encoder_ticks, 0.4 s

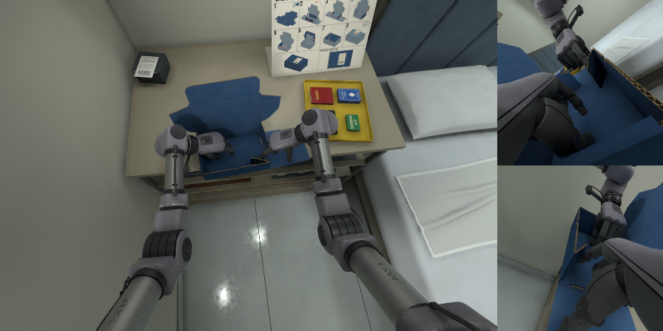R joints 26 3 77 49 -99 -68, 516 -151 836, -13 17 -98, 18 97 14, 73, tips 15 -13 123, 26 107 123, 5 44 74, -11 40 66, -27 37 60. L joints 31 -7 63 49 -83 -81, 563 29 825, 5 -33 -94, -12 93 -33, 15, tips 15 -26 124, 22 -69 126, 5 -43 74, -11 -40 66, -27 -38 59. Torso joints 489. Base. Head -9 69. Camera 216 -8 1576, 36 -5 -93, -15 -99 0
2345,2079,2918,2607,922,1270,73,15,-13,123,26,107,123,5,44,74,-11,40,66,-27,37,60,2396,1964,2768,2608,1101,1131,15,15,-26,124,22,-69,126,5,-43,74,-11,-40,66,-27,-38,59,489,0,0,2048,1950,2830

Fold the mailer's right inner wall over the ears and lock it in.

2229,2193,3054,2708,1073,1353,72,16,-13,122,26,105,124,5,44,74,-11,40,66,-27,37,60,2391,1967,2752,2617,1111,1114,35,11,-6,125,23,-69,126,5,-43,74,-12,-40,66,-27,-38,59,488,0,0,2048,1951,2830
